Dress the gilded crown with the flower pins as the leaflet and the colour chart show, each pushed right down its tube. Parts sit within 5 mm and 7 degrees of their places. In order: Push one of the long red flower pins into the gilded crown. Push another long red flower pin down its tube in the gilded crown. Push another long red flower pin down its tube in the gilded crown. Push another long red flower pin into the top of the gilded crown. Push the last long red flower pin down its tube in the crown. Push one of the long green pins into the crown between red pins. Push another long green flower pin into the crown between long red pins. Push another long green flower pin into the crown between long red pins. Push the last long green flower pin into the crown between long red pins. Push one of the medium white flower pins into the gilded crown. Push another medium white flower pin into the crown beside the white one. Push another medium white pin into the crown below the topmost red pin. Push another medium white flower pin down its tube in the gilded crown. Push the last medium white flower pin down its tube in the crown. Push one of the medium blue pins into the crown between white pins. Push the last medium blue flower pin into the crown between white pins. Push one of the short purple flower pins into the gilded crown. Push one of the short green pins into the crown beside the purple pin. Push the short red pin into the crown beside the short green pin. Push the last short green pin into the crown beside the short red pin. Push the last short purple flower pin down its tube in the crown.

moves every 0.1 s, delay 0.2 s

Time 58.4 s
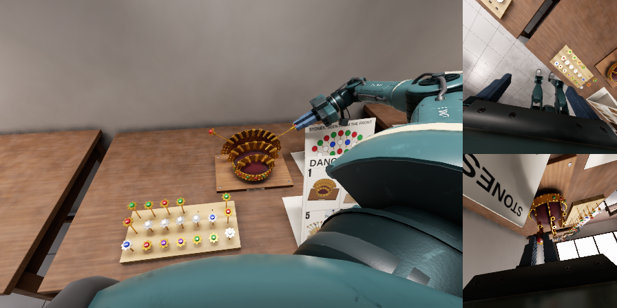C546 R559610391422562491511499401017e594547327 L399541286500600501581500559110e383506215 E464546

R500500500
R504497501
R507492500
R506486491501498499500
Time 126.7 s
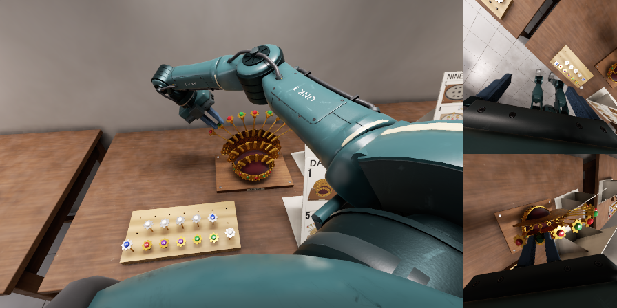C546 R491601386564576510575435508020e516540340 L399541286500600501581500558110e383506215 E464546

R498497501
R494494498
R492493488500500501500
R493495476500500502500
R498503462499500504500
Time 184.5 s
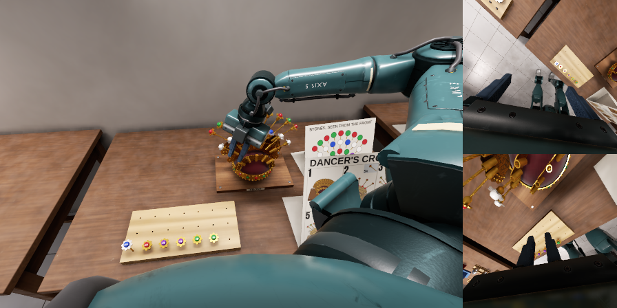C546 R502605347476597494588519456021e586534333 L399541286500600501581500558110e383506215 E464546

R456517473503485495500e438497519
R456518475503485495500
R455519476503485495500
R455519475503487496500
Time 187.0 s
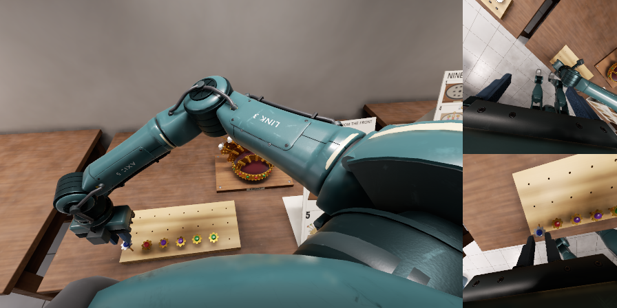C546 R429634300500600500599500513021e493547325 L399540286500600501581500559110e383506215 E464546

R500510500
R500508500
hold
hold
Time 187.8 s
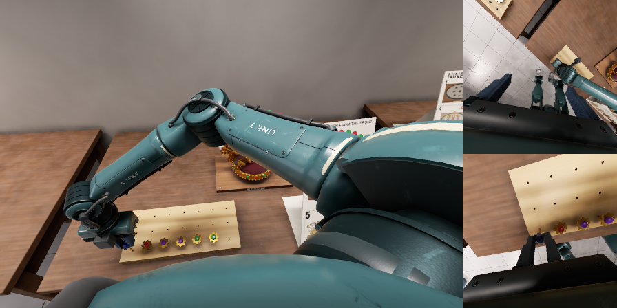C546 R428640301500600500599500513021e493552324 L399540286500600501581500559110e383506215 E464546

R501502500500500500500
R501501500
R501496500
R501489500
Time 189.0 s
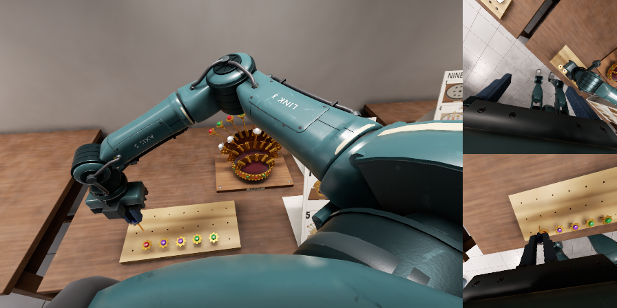C546 R439622312502600501599498513014e503541333 L399540286500600501581500558110e383506215 E464546

R539482532501500495500
R541483530501501495500
R543483529501501494500
R544484527501500494500
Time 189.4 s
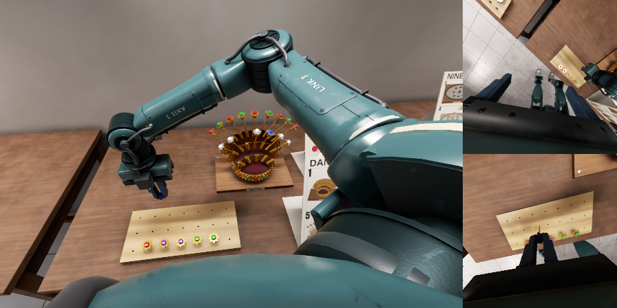C546 R455615326508600501599492513014e518534340 L399541286500600501581500559110e383506215 E464546

R545485528501500494500
R544486529501500494500e534488503
R542487531500501493500e532489501
R539486533500501494500e530493500
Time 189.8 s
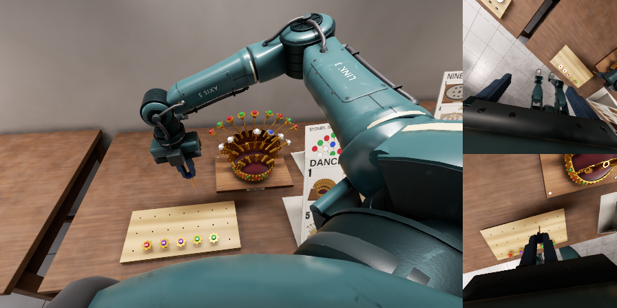C546 R474608338516599502598484512014e534529344 L399541286500600501581500559110e383506215 E464546

R537486537501500495500e529495499
R535487539501500496500e525494498
R533488540501500496500
R531488541501500497500
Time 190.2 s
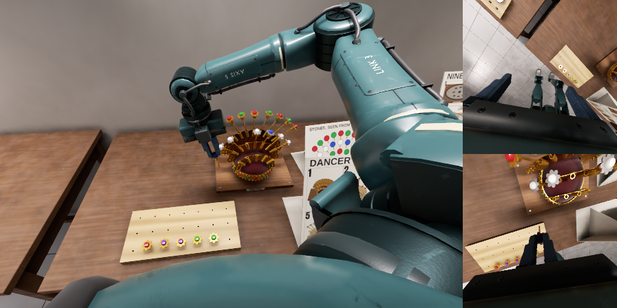C546 R491602353524597503596476511014e548525344 L399541286500600501581500559110e382506215 E464546

R528489540501500497500
R525491536
R518494527
R513497519501500499500
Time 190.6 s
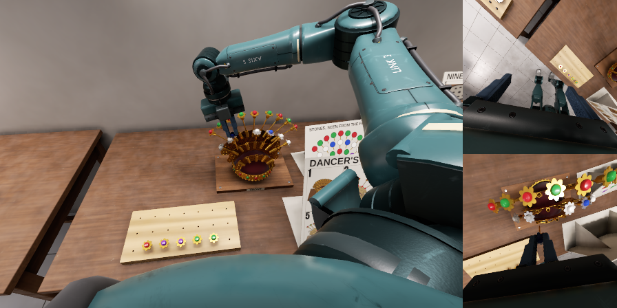C546 R504597370528596503595472511014e556525343 L399541286500600501581500559110e382506215 E464546

R507499511
R503501505
hold
hold
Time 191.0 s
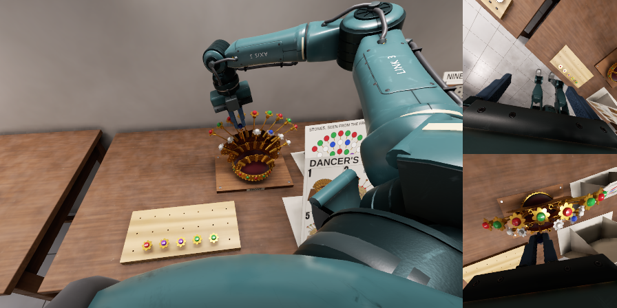C546 R509596377529596503595471511014e559525343 L399541286500600501581500559110e383506215 E464546

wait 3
R501502501499500498500
R501505502498501497500
R502507501499501497500
R503508501
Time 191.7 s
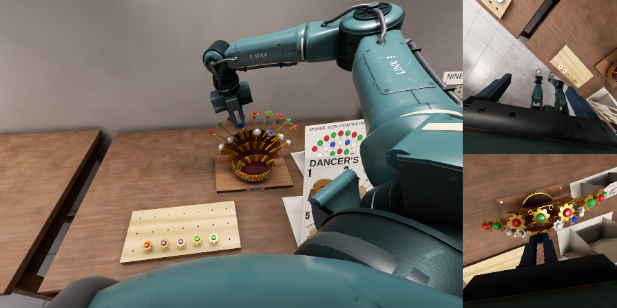C546 R509596377530595503595470511014e558525343 L399541286500600501581500559110e382506215 E464546

R502510500500500498500
R502513500500500497500
R502514500501500496500
R502513501501500496500
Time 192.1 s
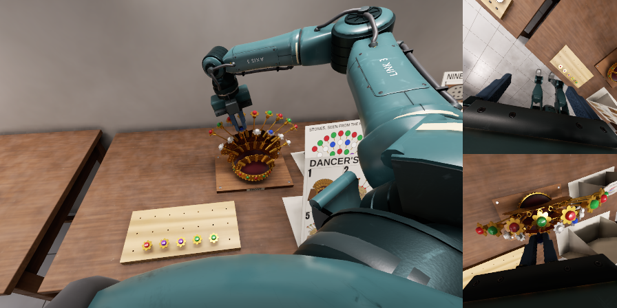C546 R510600378533594502594467510014e556527344 L399541286500600501581500558110e382506215 E464546

R502510501
R502506500
R501502500500500500500
hold
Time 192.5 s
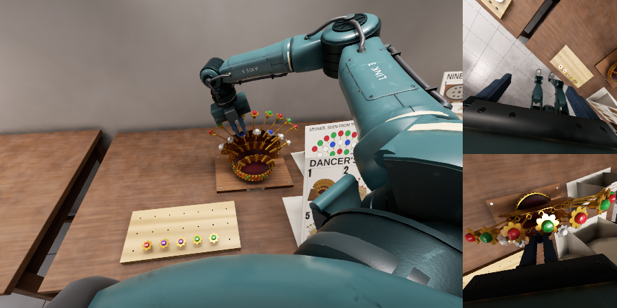C546 R511605378538592502592462510014e553529344 L399541286500600501581500559110e383506215 E464546

hold
R501502500500500500510
R501502500500500500507e498497500
hold
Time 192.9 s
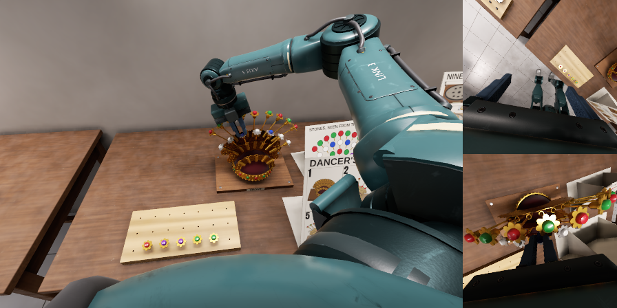C546 R511605378538592503592462510014e553529344 L399541286500600501581500558110e383506215 E464546

hold
R500499500
R498494500
R493490495
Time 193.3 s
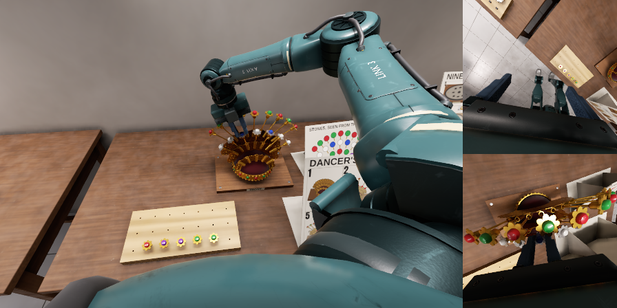C546 R511605378538592503592462510021e553528344 L399541286500600501581500559110e383506215 E464546

R486491486
R479498474499500502500
R474507463499500503500
R471513456499500504500
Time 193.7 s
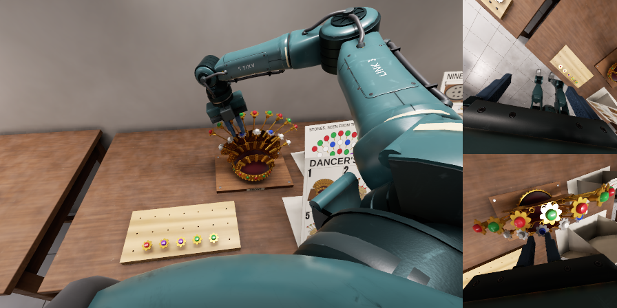C546 R507602374538593503592462510021e552527344 L399541286500600501581500559110e383506215 E464546

R471516454499500505500
R472518455499500506500e487505501
R472520455499499508500e487506501
R472521455499499510500e489509501
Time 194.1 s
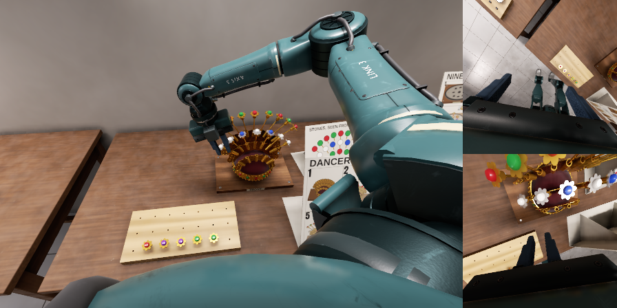C546 R494608356531595502594469511021e548528344 L399541286500600501581500559110e383506215 E464546

R473523455499500512500e491511501
R474525456499500512500e489513501
R475525457499499511500e484515500
R474526456499499509500e478517499
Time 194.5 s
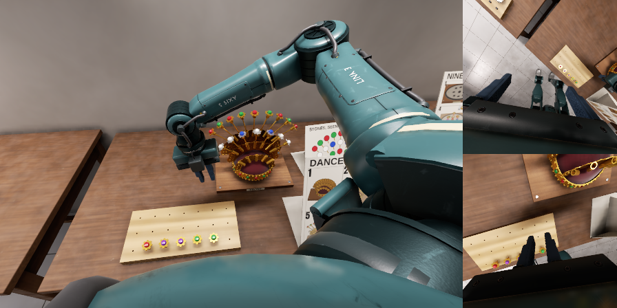C546 R483617337517599502598483512021e542532345 L399541286500600501581500559110e383506215 E464546

R475526457499500507500e473518498
R476524460499500506500
R479523462499500505500
R483519470
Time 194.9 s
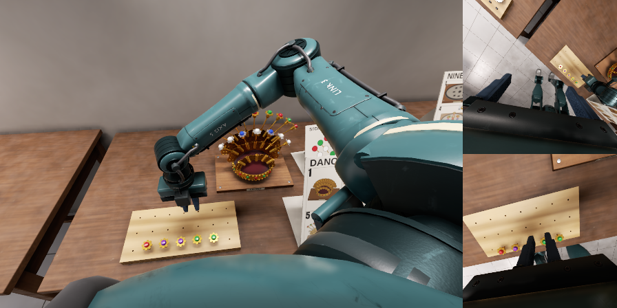C546 R472628318505600501599495513021e533538344 L399540286500600501581500559110e383506215 E464546

R487515478500500502500
R492511487
R497506494
R499503498
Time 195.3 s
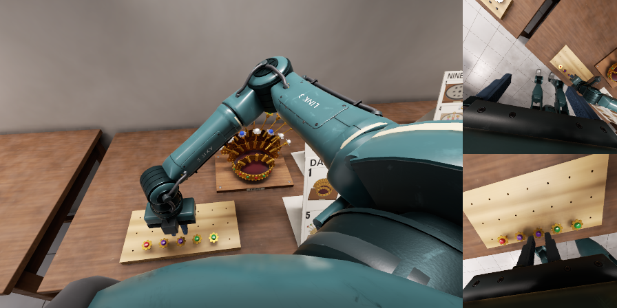C546 R465636306500600500599500513021e522545342 L399540286500600501581500558110e383506215 E464546

hold
hold
hold
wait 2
R500509499
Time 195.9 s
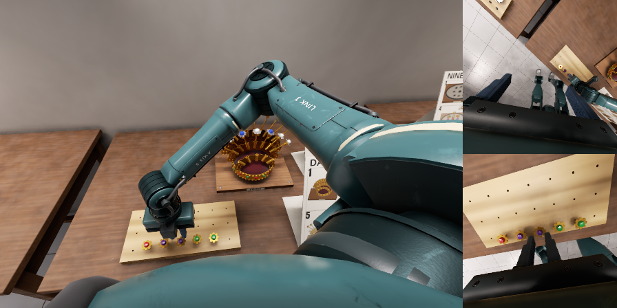C546 R464637305500600500599500513021e520547341 L399540286500600501581500558110e383506215 E464546

R500518498
R500520498
R500515499
R500510500
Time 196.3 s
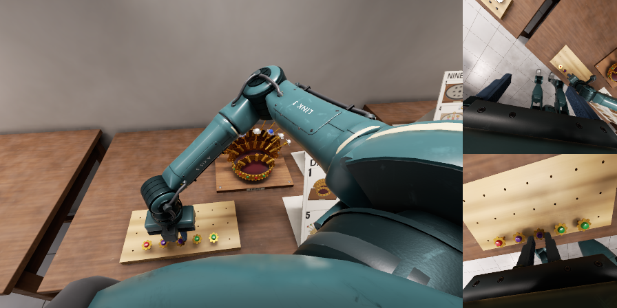C546 R464642305500600500599500513021e520549340 L399540286500600501581500559110e383506215 E464546

R500507500
R500504500
hold
hold
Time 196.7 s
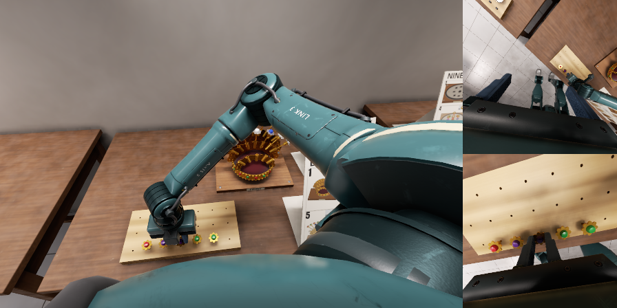C546 R464646305500600500599500513021e519552340 L399540286500600501581500559110e383506215 E464546

R501501500499499500479
hold
hold
hold
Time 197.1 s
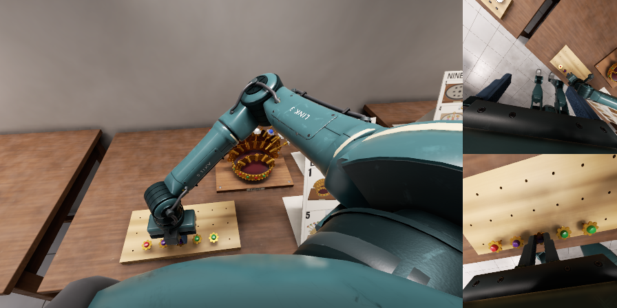C546 R464646305500600500599500514015e519552340 L399540286500600501581500559110e383506215 E464546

R500498500
R501493500
R501483500
R500473500
R507468506500501500500
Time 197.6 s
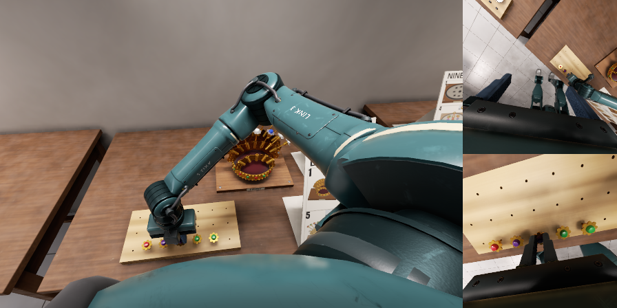C546 R464645305500600500599500514014e519552340 L399540286500600501581500559110e383506215 E464546

R520469518499503501500
R530473527497505502500e548476512
R536478532496507503500
R537482532495509503500
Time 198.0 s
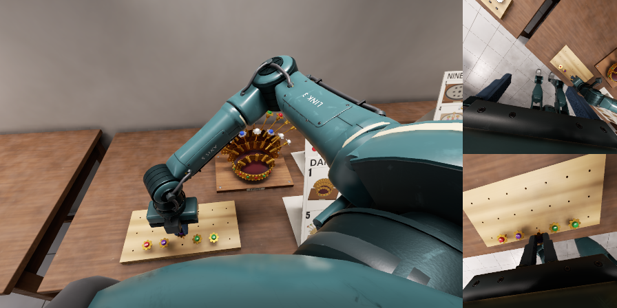C546 R468633308499600499599501512014e527544343 L399540286500600501581500559110e383506215 E464546

R538484532495511504500
R537483531494513505500
R537483530493514505500
R535483527492515505500
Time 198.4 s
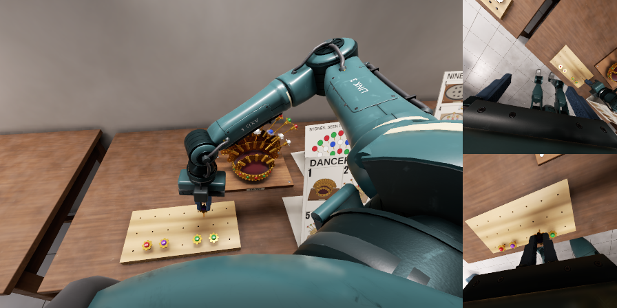C546 R484624322493599493600507499014e553538345 L399541286500600501581500559110e383506215 E464546

R532483525492515506500
R530484523493515506500
R529486522493516506500
R526487519492516506500
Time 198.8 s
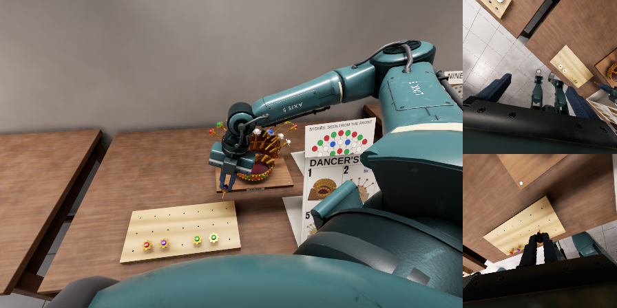C546 R499617333482597484596514476014e579537337 L399541286500600501581500558110e383506215 E464546

R525488518492516506500
R524489518492515506500
R523490517492515506500
R523492516492515505500
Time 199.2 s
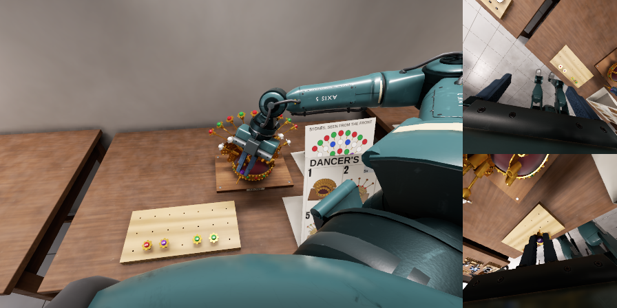C546 R511611341469593479586518452014e595539326 L399541286500600501581500559110e383506215 E464546

R523493516492516505500
R523495516492516506500
R523497516492515506500
R524499516492515506500
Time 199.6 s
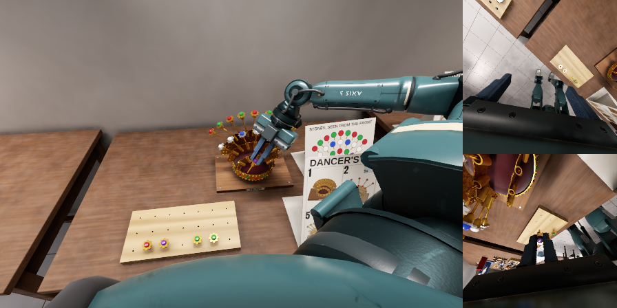C546 R521607348456587477571518432014e604540318 L399541286500600501581500559110e383506215 E464546

R524501517493516506500
R524503517493516506500
R525505518492516506500
R526508519492515506500e504504494 Le500500501
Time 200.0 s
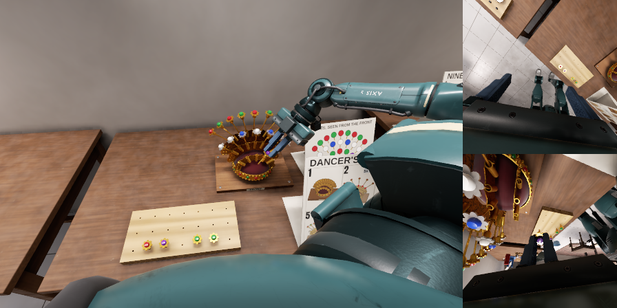C546 R531607355443579479552515416014e609541312 L399541286500600501581500559110e383506215 E464546

R527511520492515506500
R527513521493515506500
R527516520493514505500
R522516518495512504500
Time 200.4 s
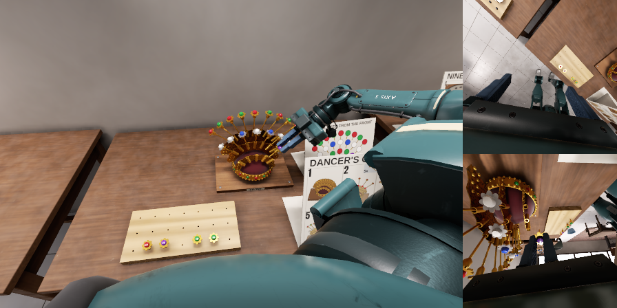C546 R542610363431571484531508405014e610542309 L399541286500600501581500559110e383506215 E464546

R516515514496509503500
R509511509498505501500
R504507505499502500500
R501503501500501500500
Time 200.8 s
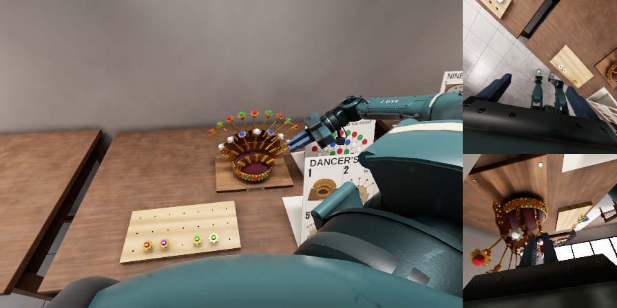C546 R551616370425565491513501401014e608542312 L399541286500600501581500559110e382506215 E464546

hold
R500500500
hold
R499500500499500500500
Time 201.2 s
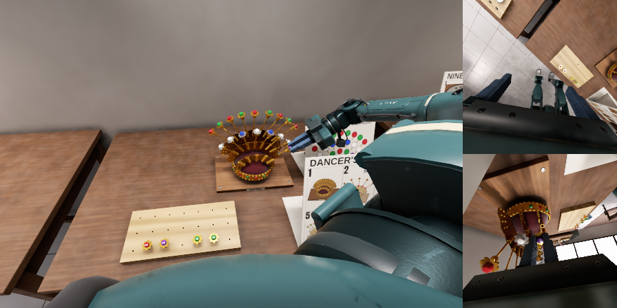C546 R552618371424565492511501401014e607542314 L399541286500600501581500559110e383506215 E464546

hold
hold
hold
R497503496499499501500
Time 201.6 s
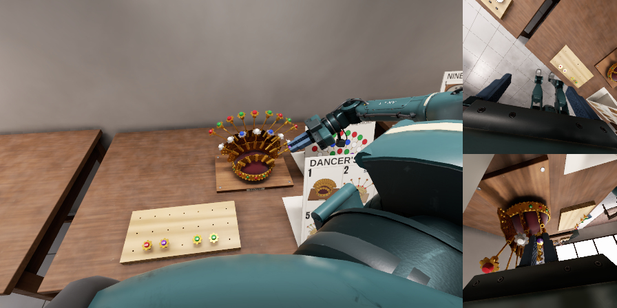C546 R552618371424565492511500401014e607542314 L399541286500600501581500559110e383506215 E464546

R495506493498498502500
R494507494
R494506497
R495505499
R495505499500500501500
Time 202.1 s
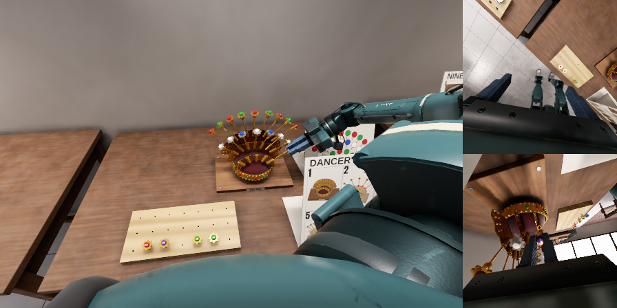C546 R550620369423563489513498401014e606542315 L399541286500600501581500559110e383506215 E464546

R494507500500500502500
R492509500500500503500
R492509499500500504500
R492508499500500504500
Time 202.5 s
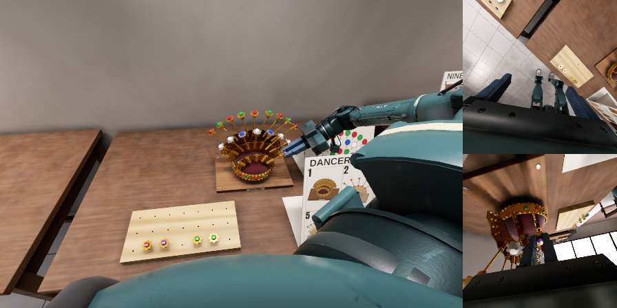C546 R548622369422562489513498401014e604542317 L399541286500600501581500558110e383506215 E464546

R493506499e495504504
R495504499e498503501
Re499503500
hold
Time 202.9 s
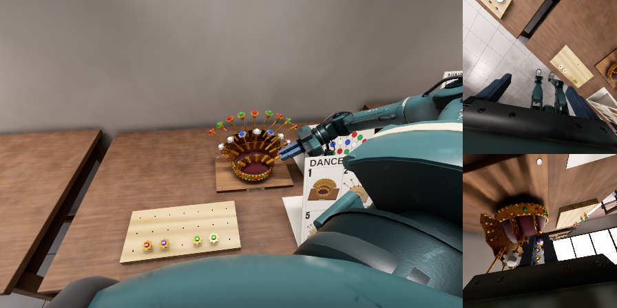C546 R544626369419558489513499401014e601543321 L399541286500600501581500559110e383506215 E464546

hold
hold
R499501499499500500510
R498501499499500500507
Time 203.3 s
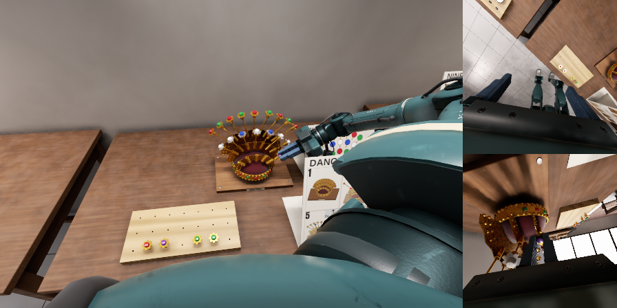C546 R544626369419558489513499401014e601544320 L399541286500600501581500558110e382506215 E464546

hold
hold
R499500500
R503497501
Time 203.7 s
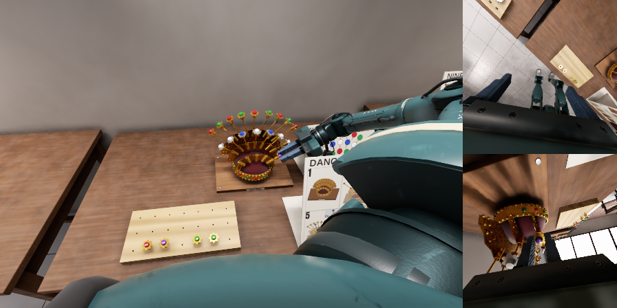C546 R544626369419558489513498401020e601544320 L399541286500600501581500559110e382506215 E464546

R506493501500499500500
R503486497502498498500
R493480491503496495500
R477476483504493492500
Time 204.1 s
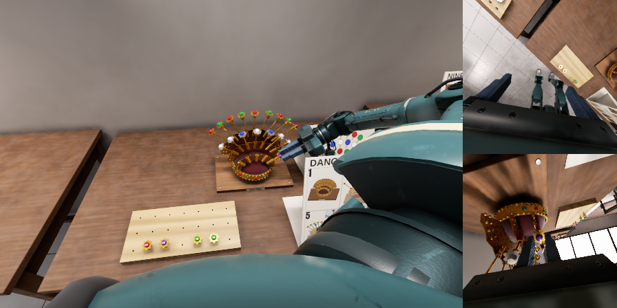C546 R546624369419558488514498401021e602543320 L399541286500600501581500559110e383506215 E464546

R465476478506490489500
R462481477508489488500
R465488478508488487500
R468495478508488487500
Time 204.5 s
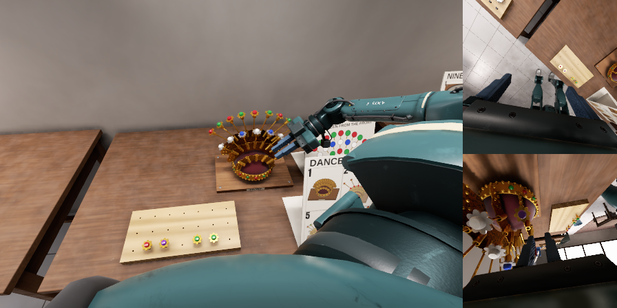C546 R535615361429569485525504403021e608541313 L399541286500600501581500559110e383506215 E464546

R472502479507488487500
R476507479507488487500
R479512478508488486500
R480516477508488487500
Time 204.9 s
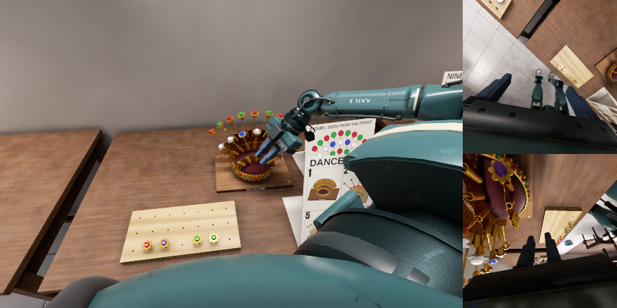C546 R522614352447583483542508410021e606541315 L399541286500600501581500559110e383506215 E464546

R481519475507488487500
R481522471507488486500
R479523468508488486500e467503528
R476524464507489487500e459505530
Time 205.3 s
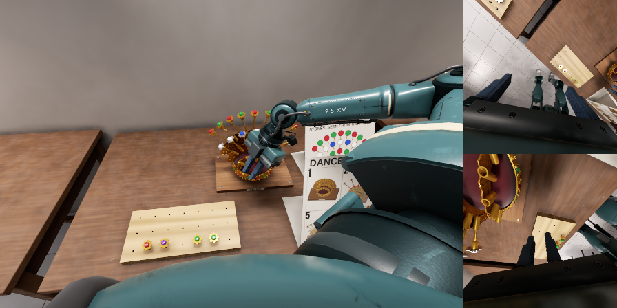C546 R514621343468594486559508420021e598542323 L399541286500600501581500559110e383506215 E464546

R474523462507490488500e451508530
R473521458506490489500e444511528
R471517458505491490500e438513524
R471513461504493492500e440516517
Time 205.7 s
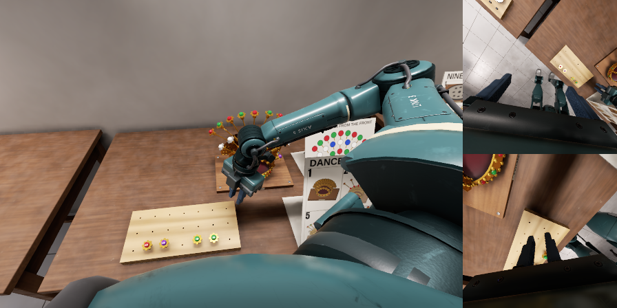C546 R503631327488599493572504431021e581544336 L399541286500600501581500558110e383506215 E464546

R473511465503495494500e444516510
R480508473502497496500e457511505
R486505482502498498500
R492504491501499499500
